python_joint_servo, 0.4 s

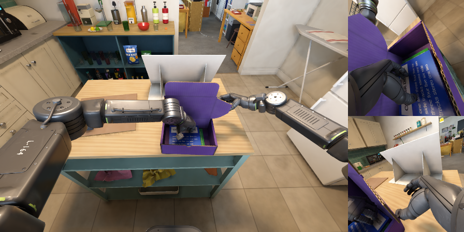R joints 58 57 -66 80 135 -42 -6, 581 -206 992, -16 82 -54, 97 22 5, 46, tips 12 11 104, 18 70 105, 4 70 105, -11 70 102, -23 72 92. L joints 81 19 -99 96 61 -52 19, 503 -48 907, 11 18 -98, -44 89 11, 47, tips 13 -9 104, 17 -67 106, 3 -69 105, -10 -70 102, -23 -72 91. Torso joints 744. Base. Head 0 47. Camera 129 0 1415, 68 0 -73, 0 -100 0
right.servo_j([1.015, 0.994, -1.159, 1.392, 2.365, -0.728, -0.107])
right.gripper.move(0.046)
right.move_thumb(0.012, 0.011, 0.104)
right.move_index(0.018, 0.070, 0.105)
right.move_middle(0.004, 0.070, 0.105)
right.move_ring(-0.011, 0.070, 0.102)
right.move_little(-0.023, 0.072, 0.092)
left.servo_j([1.414, 0.335, -1.728, 1.667, 1.060, -0.915, 0.328])
left.gripper.move(0.047)
left.move_thumb(0.013, -0.009, 0.104)
left.move_index(0.017, -0.067, 0.106)
left.move_middle(0.003, -0.069, 0.105)
left.move_ring(-0.010, -0.070, 0.102)
left.move_little(-0.023, -0.072, 0.091)
torso.move(0.744)
base.move(0.000, 0.000, 0.000)
head.move(0.001, 0.819)

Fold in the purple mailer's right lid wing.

right.servo_j([1.016, 1.115, -1.236, 1.703, 2.305, -0.497, 0.008])
right.gripper.move(0.049)
right.move_thumb(0.013, 0.007, 0.104)
right.move_middle(0.004, 0.069, 0.105)
right.move_ring(-0.011, 0.069, 0.102)
right.move_little(-0.023, 0.072, 0.091)
left.servo_j([1.401, 0.319, -1.743, 1.633, 1.065, -0.919, 0.315])
left.gripper.move(0.058)
left.move_index(0.019, -0.088, 0.103)
left.move_middle(0.004, -0.069, 0.105)
left.move_ring(-0.010, -0.069, 0.102)
